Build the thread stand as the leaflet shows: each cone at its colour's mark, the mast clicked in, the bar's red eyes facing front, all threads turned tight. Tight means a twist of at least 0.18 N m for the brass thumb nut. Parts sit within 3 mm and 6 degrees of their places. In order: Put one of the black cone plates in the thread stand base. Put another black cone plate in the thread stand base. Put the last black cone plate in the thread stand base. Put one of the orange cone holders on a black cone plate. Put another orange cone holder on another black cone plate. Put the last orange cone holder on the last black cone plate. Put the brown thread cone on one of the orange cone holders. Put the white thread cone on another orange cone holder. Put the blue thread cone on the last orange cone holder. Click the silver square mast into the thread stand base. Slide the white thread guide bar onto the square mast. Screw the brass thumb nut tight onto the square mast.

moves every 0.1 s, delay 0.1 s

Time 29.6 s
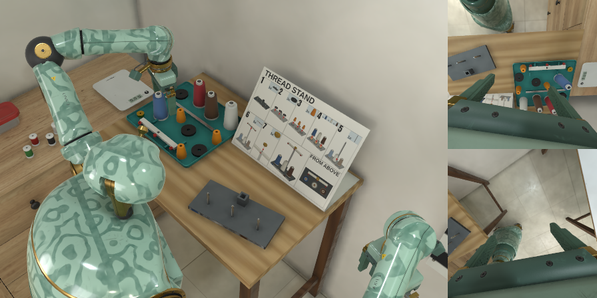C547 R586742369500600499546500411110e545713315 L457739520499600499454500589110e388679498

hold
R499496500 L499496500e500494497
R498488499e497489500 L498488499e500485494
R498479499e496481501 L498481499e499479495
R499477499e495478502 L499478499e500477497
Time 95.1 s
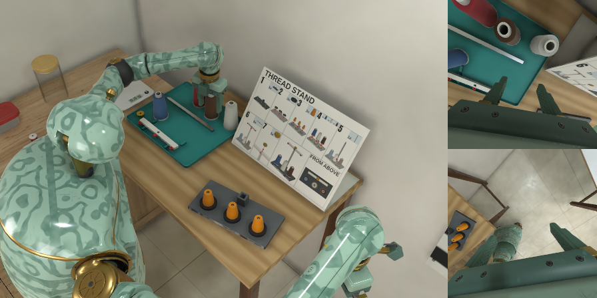C547 R560732365500600499528500404110e508702321 L491775557500600498585499447062e420734550

L501496546
L501498539
L501505525
L501509511
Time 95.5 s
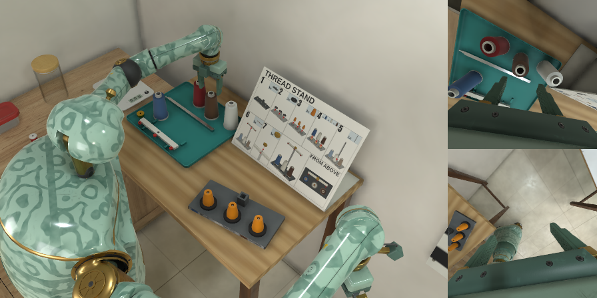C547 R560732365500600499528499404110e508702321 L491774579501600498585498447062e427734549

L500507503502500500500
hold
L500500499
hold
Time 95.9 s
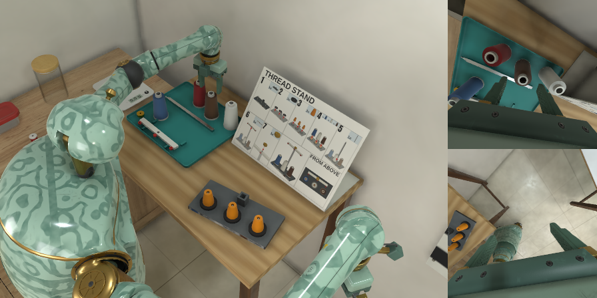C547 R560732365499600499528500404110e508702321 L491776580501600499585499447062e427735549

L500500500
hold
L500503500
L501510500
L501519500
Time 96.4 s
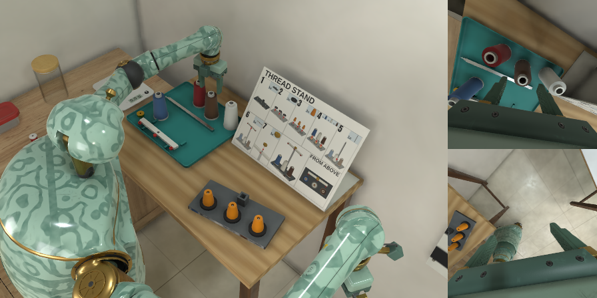C547 R560732365499600499528500404110e508702321 L491777580501600500585499447062e427735549

L500525500
L499525500
L499521500
L500515500
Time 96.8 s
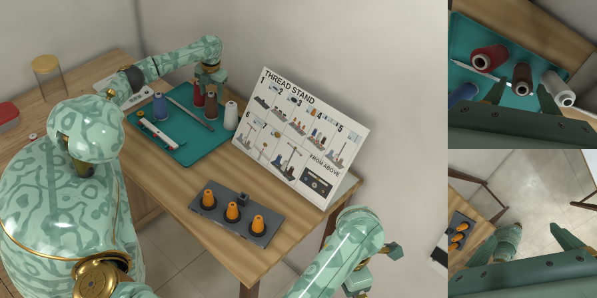C547 R560732365499600499528500404110e508702321 L491788580500600499585499447062e427740548

L500510499500501500500
L499506499
L499503500
hold
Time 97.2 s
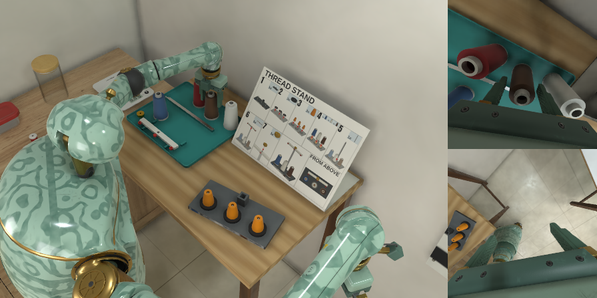C547 R560732365499600499528500404110e508702321 L491792580500600499584499446062e427742547

hold
L500499500500500500460
L500499500500500500460
L500499499500500500460
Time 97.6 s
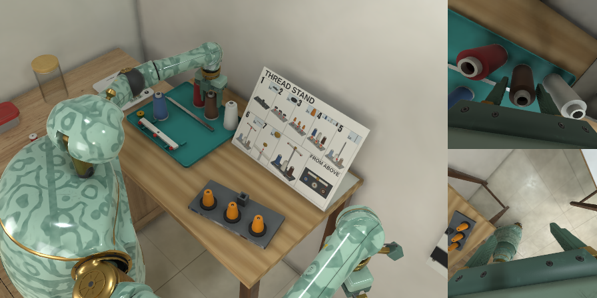C547 R560732365499600499528500404110e508702321 L491793581500600499584499446046e427742547

L500499499500500500490
L499499500500500500490
L499499500500500499490
hold
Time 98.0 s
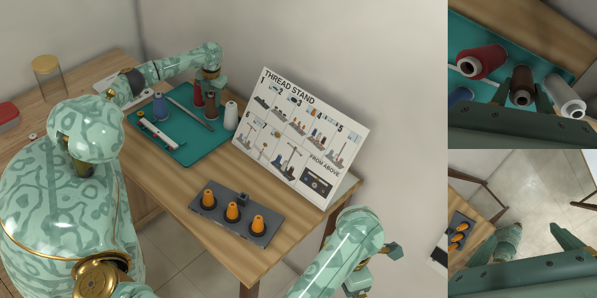C547 R560732365499600499528500404110e508702321 L491793580501600499584499446045e427742547

hold
hold
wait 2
L500490500
L500480499
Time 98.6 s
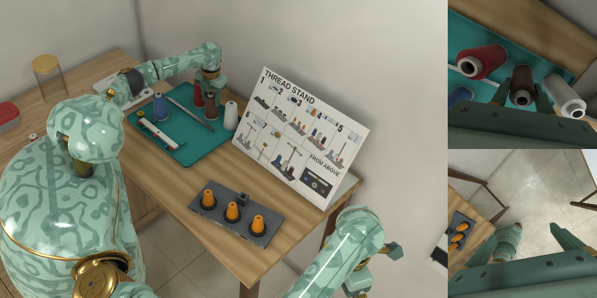C547 R560732365499600499528499404110e508702321 L492791580501600499584499446045e427741547

L500470493
L500465484500501500500
L500471470500503501500
L500483456499505501500
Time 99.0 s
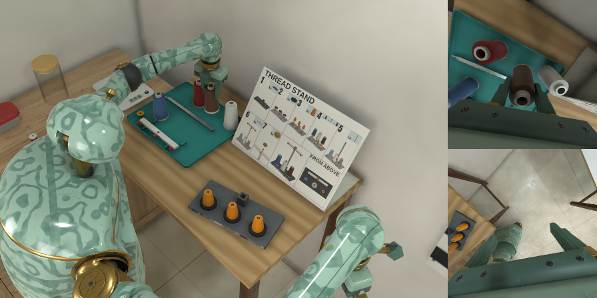C547 R560732365499600499528499404110e508702321 L492778573501600500583499444045e424737549

L500492449499506500500
L500496448499506500500
L500497448499505501500
L500497448499505501500
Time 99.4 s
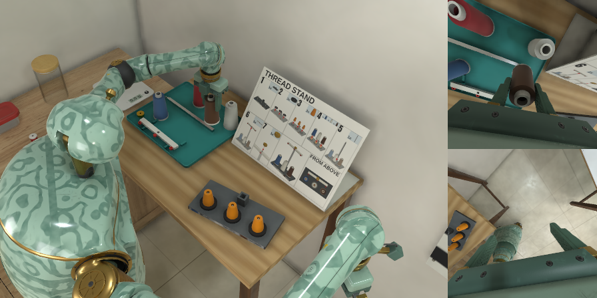C547 R560732365499600499528499404110e508702321 L492776554501600500579499438045e421736550

L502497447499506500500
L503497447499506500500
L505496448499506500500
L507496448499506500500
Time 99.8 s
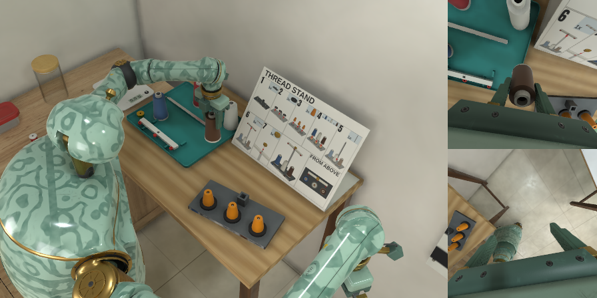C547 R560732365499600499528499404110e508702321 L493775529501600500572499431045e425736549

L510497448499506500500
L512497448499506501500
L513496449500506501500
L515496450500506500500
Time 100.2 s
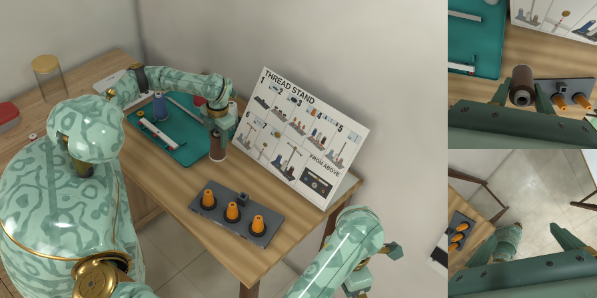C547 R560732365499600499528499404110e508702321 L498774509500600500567500426045e435736546

L518496451500505499500
L520497453499505499500
L521497454499506500500e537502472
L523496455500506500500e537502468
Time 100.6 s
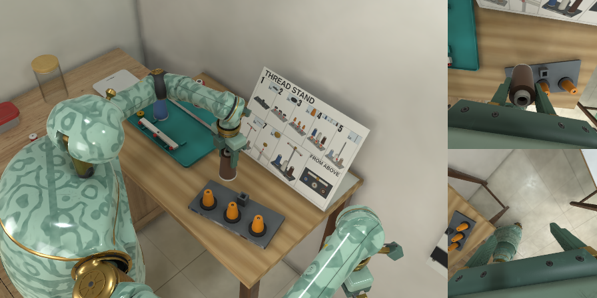C547 R560732365500600499528499404110e508702321 L507772485499600499559500419045e456735534

L524496455500506499500
L525497454500505499500
L525496455500505499500
L524496456500506499500
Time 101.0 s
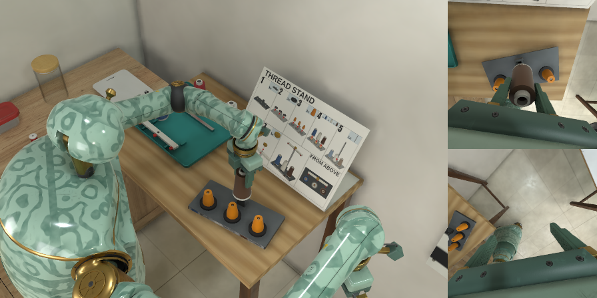C547 R560732365500600499528499404110e508702321 L517771468499600500553500415045e468735522

L522497460499505499500
L519498467499504499500
L512503478500503499500
L506507489
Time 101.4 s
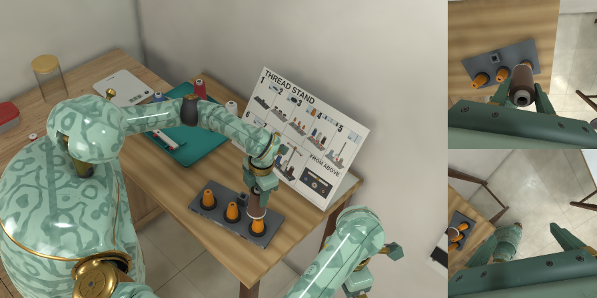C547 R561732364500600499528500404110e508702321 L526771451500600500547500412045e479733503

L502505496e501509494
L500501500499500500500
hold
hold
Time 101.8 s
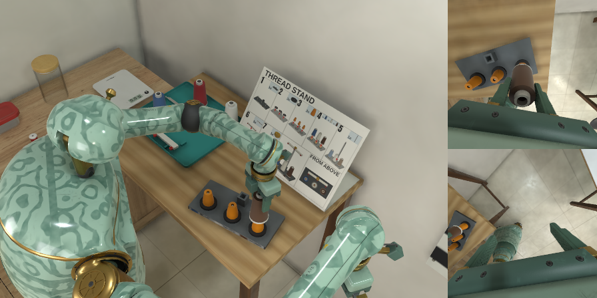C547 R560732365499600499528500404110e508702321 L527773450500600499546500411045e479736502

L499504500
L499509499
L499512500
L499513500
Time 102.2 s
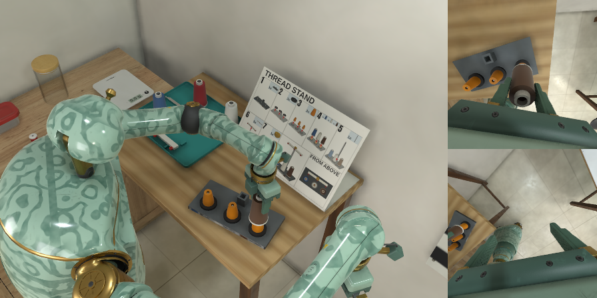C547 R560732365499600499528500404110e508702321 L527776450500600499546500411045e479739501

L499518500
L499521500
L500519500
L500515500
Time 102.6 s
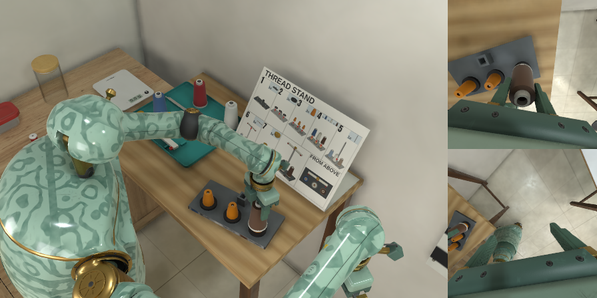C547 R560732365499600499528500404110e508702321 L527785450500600499547500412045e477745501

L499510499
L499506500
L499502500
hold
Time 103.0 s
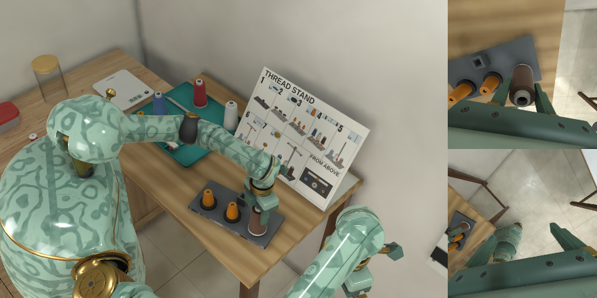C547 R560732365500600499528500404110e508702321 L527788450500600499547499412045e477747500

hold
L499501500499500500517
hold
L500501500500500500500
L500499500
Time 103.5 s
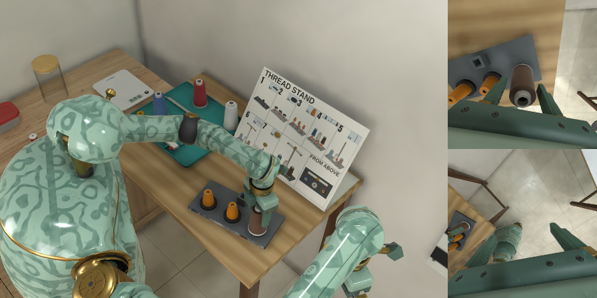C547 R560732365499600499528500404110e508702321 L527788450500600498547499412062e477748501

hold
hold
hold
L500491500
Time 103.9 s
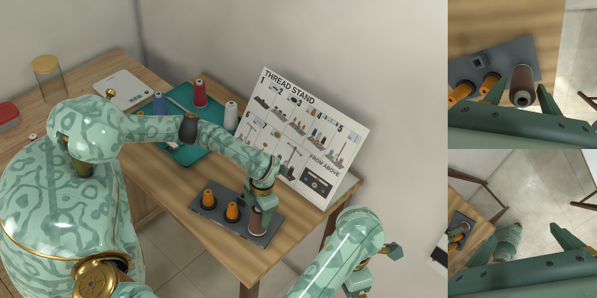C547 R560732365499600499528500404110e508702321 L527788450500600499547499412062e477748501

L500481500
L499469502
L498462507
L496464519
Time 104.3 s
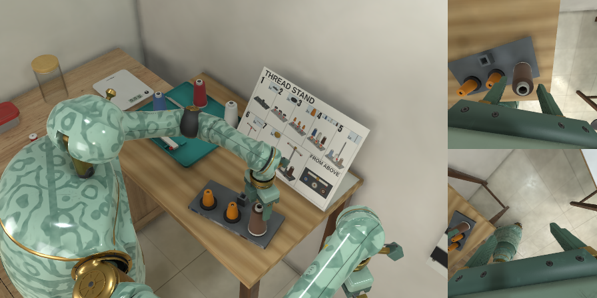C547 R560732364499600499528500404110e508702321 L527778451500600499547499411062e478742502

L495472533
L494485544e486494531
L493496549e481503532
L492501550e478505532
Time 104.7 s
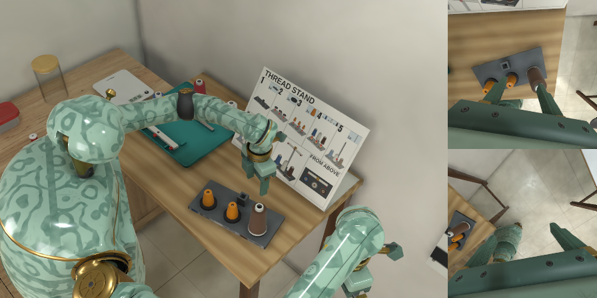C547 R560732365499600499528500404110e508702321 L524769469500600499546499411062e472734516

L491501550e477504530
L491502551e477505528
L492501551e477504525
L492502551
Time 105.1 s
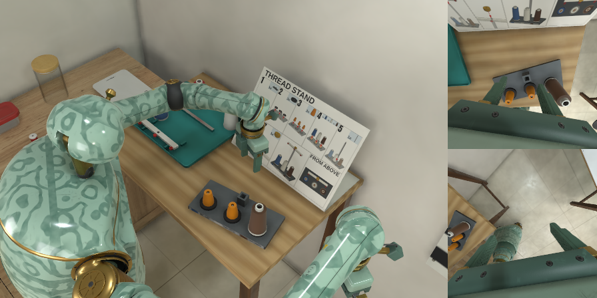C547 R560732365499600499528500404110e508702321 L521769488500600499546499411062e465736525

L492501550
L492501550
L493501549
L492501549
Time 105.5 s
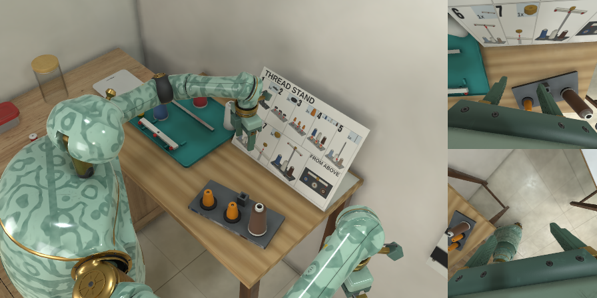C547 R560732365499600499528500404110e508702321 L518770513500600499546499411062e452738536

L492501550e483505510
L492501550e486506508
L492501549
L492501549
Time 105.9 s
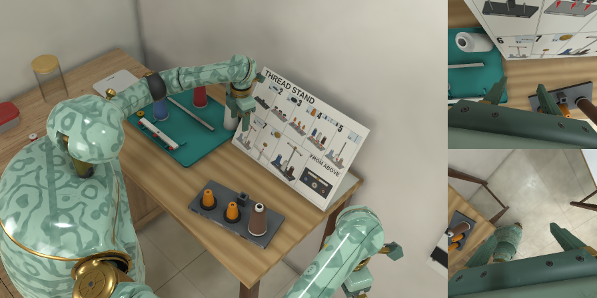C547 R560732365499600499528500404110e508702321 L514771535500600499546499411062e446739540

L492501550e490496506
L492501550e494495504
L492501549
L493504542
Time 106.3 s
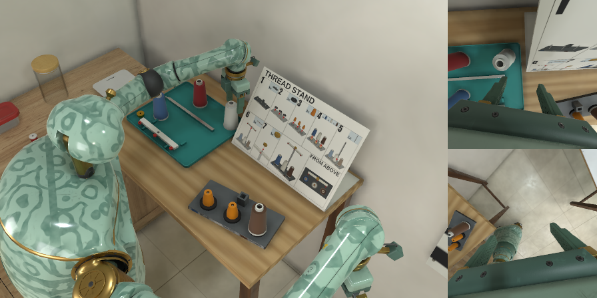C547 R560732365500600499528500404110e508702321 L511771557500600498546499411062e443738542

L495507534
L497510520
L499512507
L501508501
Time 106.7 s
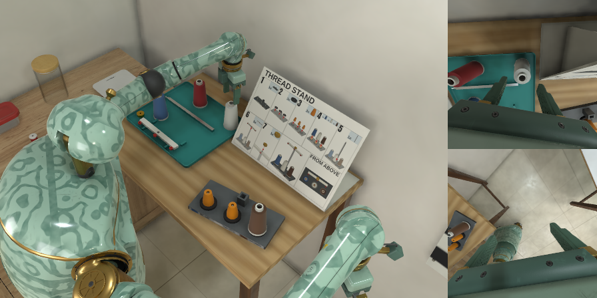C547 R560732365500600499528500404110e508702321 L509776567500600499547499412062e444739541

hold
hold
hold
L499507499
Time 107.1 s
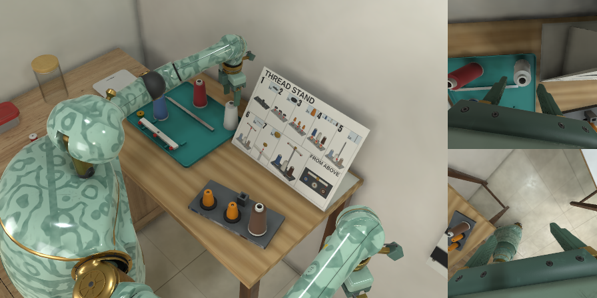C547 R560732365499600499528500404110e508702321 L510777567500600499547499412062e444740541

L499515499
L500522500
L500526500
L499524500
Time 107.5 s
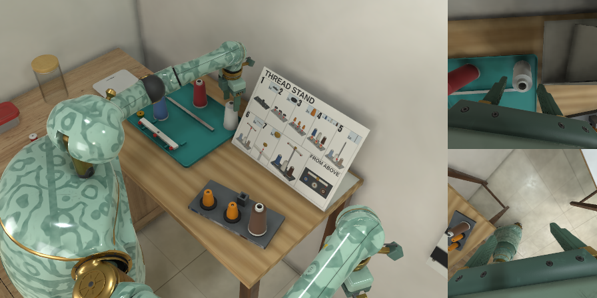C547 R560732365499600499528500404110e508702321 L510786567500600499547499412062e444744540

L499518500
L499512500
L500508499
L500504499
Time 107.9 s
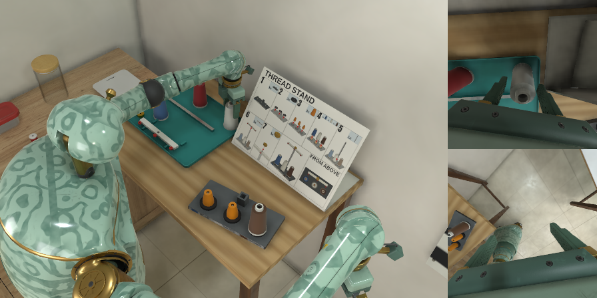C547 R560732365499600499528500404110e508702321 L509792567500600499547499412062e443747539

L500501500
hold
L499499500500500500460
L499499499500500500460
L499499500500500500460
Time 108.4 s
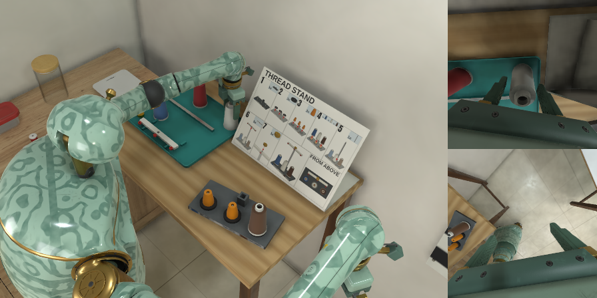C547 R560732365499600499528500404110e508702321 L509793567500600499547499412061e443747539

L500499500500500500490
L500499500500500499490
L500499499500500499490
hold
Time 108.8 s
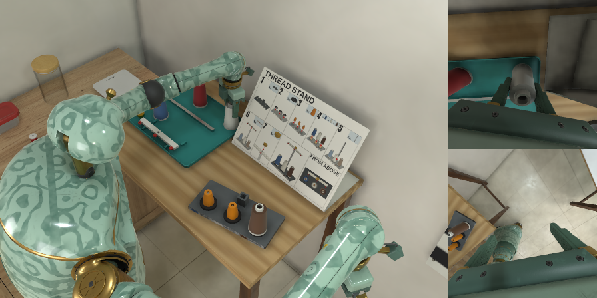C547 R560732365499600499528500404110e508702321 L510792567501600499547499412045e443747539

L499500500
hold
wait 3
L499490500
L499480499
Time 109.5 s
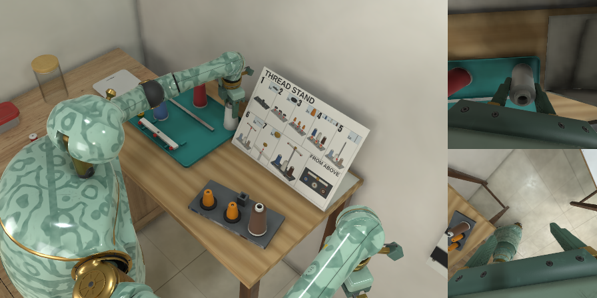C547 R560732365499600499528499404110e508702321 L509791567501600499547499412045e443747540

L497468493500501500500
L494463483500503500500
L490471469500505500500
L485483457499506501500
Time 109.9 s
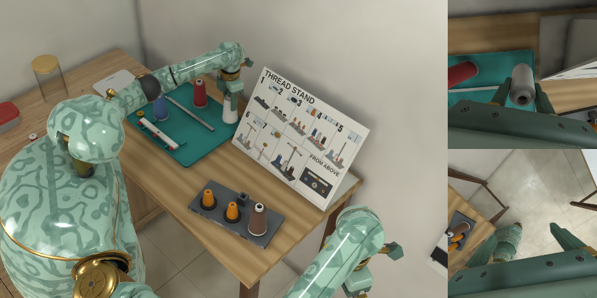C547 R560732365499600499528500404110e508702321 L507778559502600500543499410045e438743543

L482492451499507501500
L482495449499507501500
L483496448498507501500
L485496448498508501500
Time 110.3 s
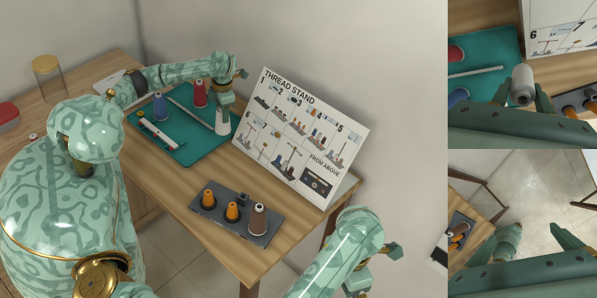C547 R560732365499600499528500404110e508702321 L499775538501600500533500406045e430741547

L488496448499508501500
L492496446499508501500
L496495445499508500500
L499496445499508500500
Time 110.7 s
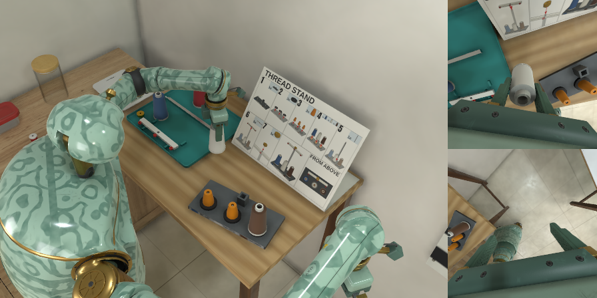C547 R560732365499600499528499404110e508702321 L496774515501600500522500402045e433740546

L503496446499508500500
L508495446499507500500
L511495447500507500500
L513495448500508500500e539500474
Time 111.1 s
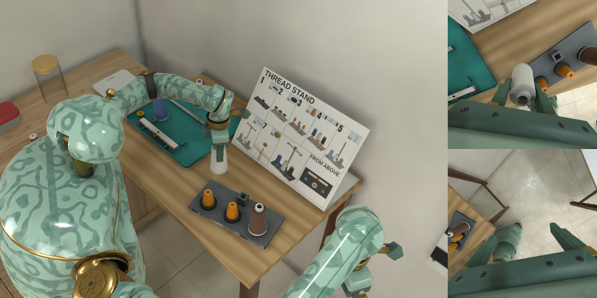C547 R560732365499600499528499404110e508702321 L499772492500600500511500401045e448738539

L515495448499508500500
L515496450499507500500
L514497454500506500500
L512497461500505499500
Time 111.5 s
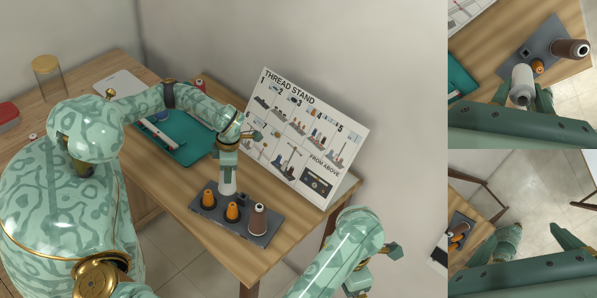C547 R560732365500600499528499404110e508702321 L506771470499600500500500400045e464737525

L508501474499504499500
L504506487
L501506495
hold
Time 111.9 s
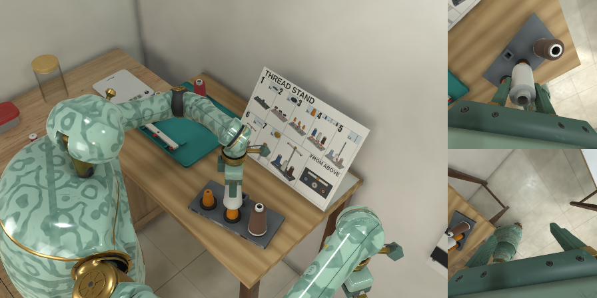C547 R560732365500600499528499404110e508702321 L508772463500600499496499400045e469738520

hold
hold
L498503500501500500500
L497508500501500499500
L497512499e497514499
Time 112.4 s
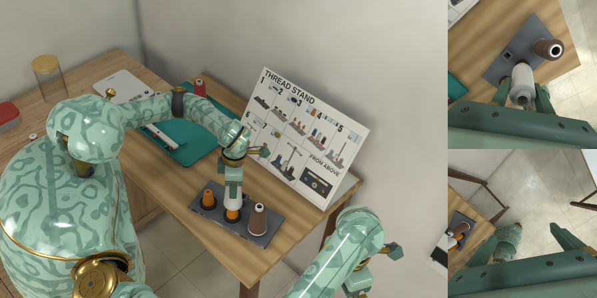C547 R560732365499600499528500404110e508702321 L508773462500600499496499400045e469739520

L498514499e497516498
L499518500e496518497
L500521500
L500519500
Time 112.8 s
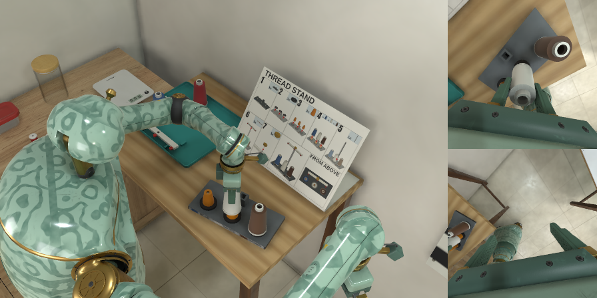C547 R560732365499600499528500404110e508702321 L507780462500600500496500400045e467746519

L499515500
L499510500
L499506500
L499503500
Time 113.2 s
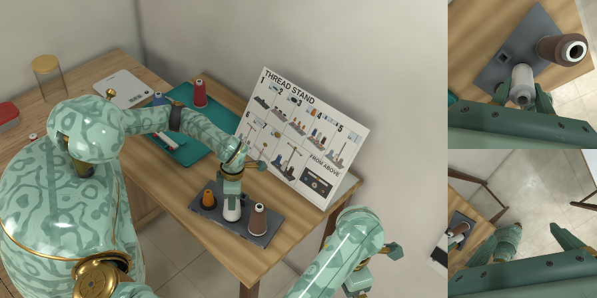C547 R560732365499600499528500404110e508702321 L507787462501600500496500400045e465753518

hold
hold
L499501500501500500517
hold
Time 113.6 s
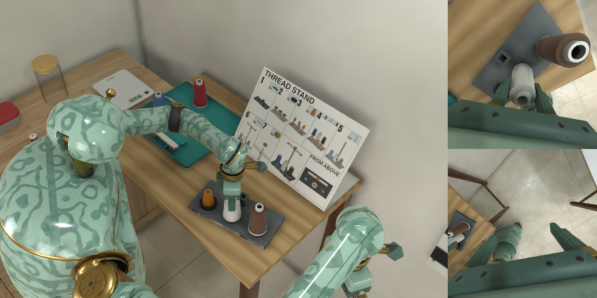C547 R560732365499600499528500404110e508702321 L507788462501600500496500400046e465752518

hold
hold
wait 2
L499490500
L499480500
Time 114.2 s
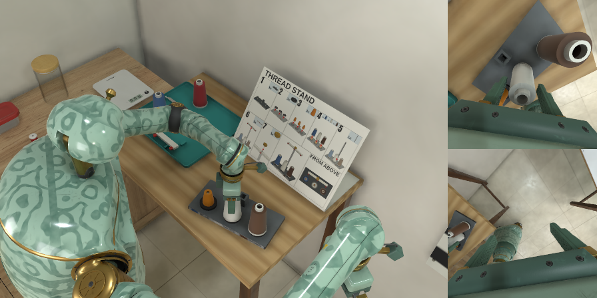C547 R560732365499600499528500404110e508702321 L507788462501600500496500400062e465753518

L499468502
L497461506
L490465519499498500500
L482473531499496500500e481480528
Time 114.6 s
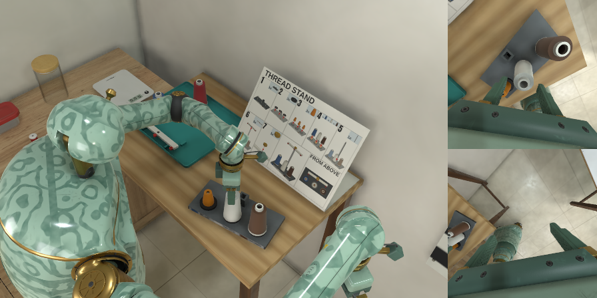C547 R560732364499600499528500404110e508702321 L507776463501600501496501400062e467741521

L477486540500494501500e471490533
L476496544500494501500e464497534
L475501546500494501500e459501532
L475502546500494501500
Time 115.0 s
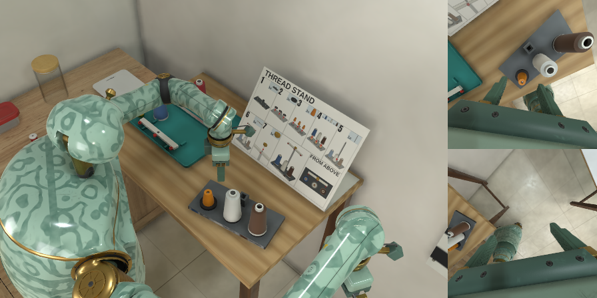C547 R560732365499600499528500404110e508702321 L497769482501600500505500400062e451736538

L474502546500494501500
L475502546500494501500
L475502546500494501500
L475502546500494500500
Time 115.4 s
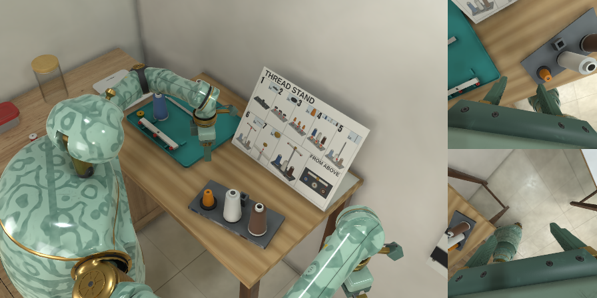C547 R560732365499600499528500404110e508702321 L487769499501600499513499401062e435736546

L474502546501494500500
L474502546501495501500
L475502546500494501500
L476502545500494500500
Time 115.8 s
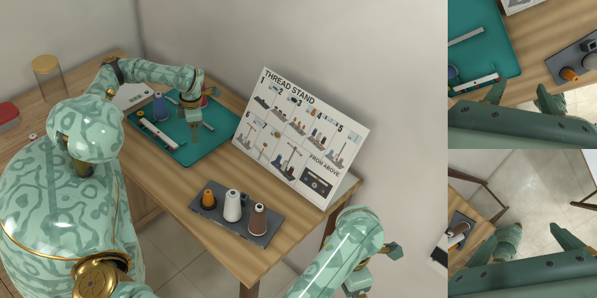C547 R560732365499600499528500404110e508702321 L475770522501600499522499402062e408731552

L475501546501494500500
L474501546501494500500
L475501545500494500500
L475501546500494500500
